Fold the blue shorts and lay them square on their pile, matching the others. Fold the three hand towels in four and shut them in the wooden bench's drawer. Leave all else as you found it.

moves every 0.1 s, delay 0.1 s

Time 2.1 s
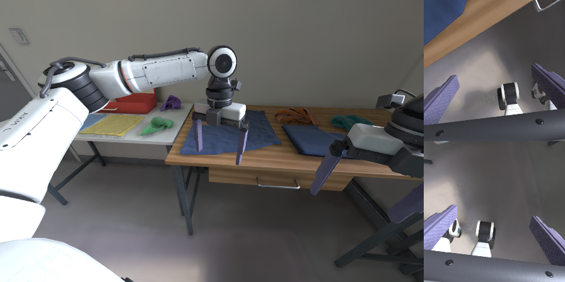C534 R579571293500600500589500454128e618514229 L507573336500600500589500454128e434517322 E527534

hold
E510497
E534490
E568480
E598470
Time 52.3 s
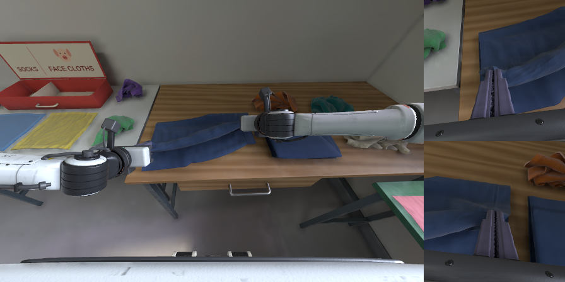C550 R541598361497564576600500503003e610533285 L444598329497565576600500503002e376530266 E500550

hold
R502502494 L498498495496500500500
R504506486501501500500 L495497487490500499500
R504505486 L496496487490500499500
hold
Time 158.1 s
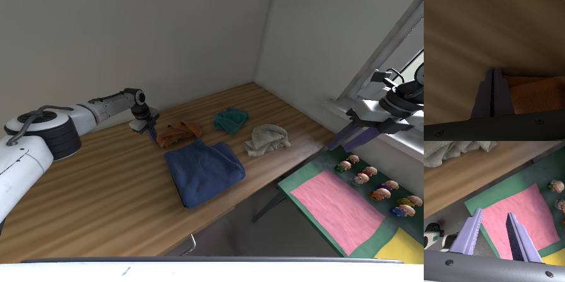C550 R608592319497600508599504488043e637529244 L428639368500600501541499591002e418549296 E500550

L496476498e486483500
L496478498
L497483498499500500500
L498491499
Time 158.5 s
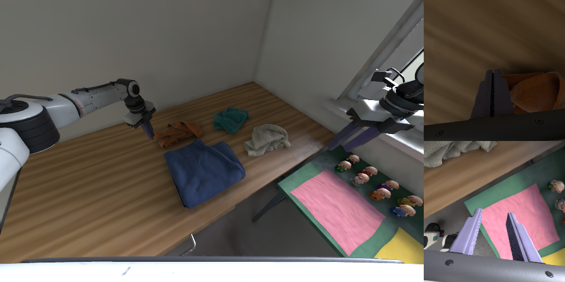C549 R608592320497600508599504488043e637529244 L427630367500600501541499591002e413543295 E500550

L500497500
hold
hold
L498491499501501501500
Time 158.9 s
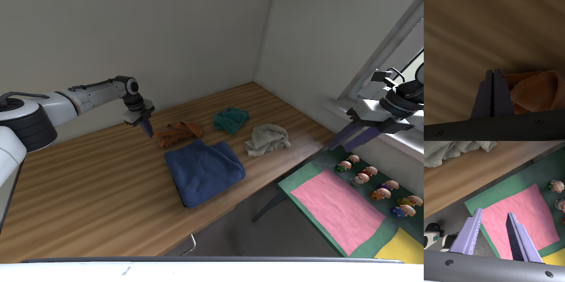C549 R608592320497600508599504488043e637529244 L427629367500600500541500591002e413542295 E500550

L497480499502503503500
L496469498502505504500
L496462498502505504500
Re500501500 L495459498502506504500e488474495
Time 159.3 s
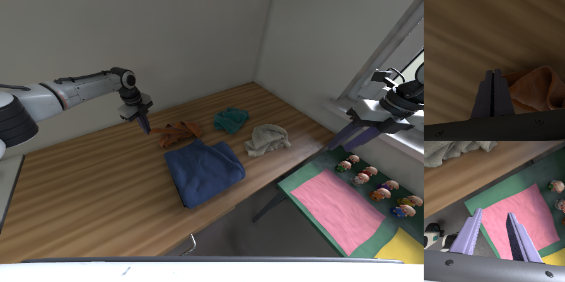C549 R608592320497600508599504488043e637529244 L425617366495600504546499589002e406535293 E500550

L495459498502506505500
L495459497502506505500
L495459497502506505500
L494459496503507505500
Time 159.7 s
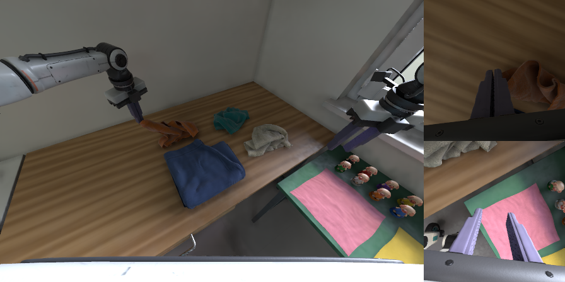C549 R608592320497600508599504488043e637529244 L423599365488599508554499584002e402525290 E500550

L495459495503508505500
L494459494503509504500e489478488
L494459494504509504500
L493460493504510504500
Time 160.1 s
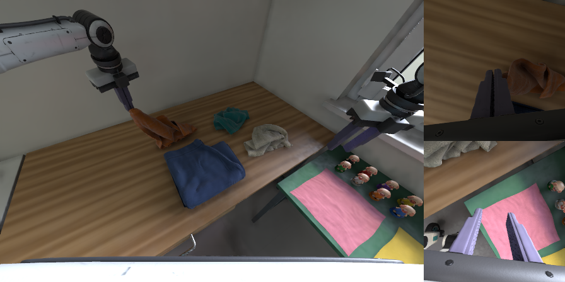C550 R608592319497600508599504488043e637529244 L420580363483597516565499576002e397516285 E500550

L493460493504510504500
L493460492504510504500
L493460491504510504500
L492461490504510504500e490484484
